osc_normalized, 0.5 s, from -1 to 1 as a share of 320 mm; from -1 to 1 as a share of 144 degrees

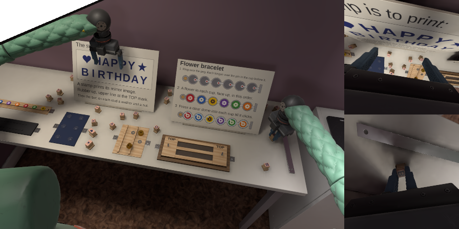R 771 -613 826, -1 0 -100, -83 -56 1, 17. L 827 184 1026, 0 0 -100, 0 -100 0, 110. Camera 58 -281 1724, 62 13 -78, 24 -97 3

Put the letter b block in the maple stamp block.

[-0.002, 0.000, 0.089, 0.000, 0.000, 0.000, 1.00, 0.000, 0.000, 0.000, 0.000, 0.000, 0.000, -1.00]
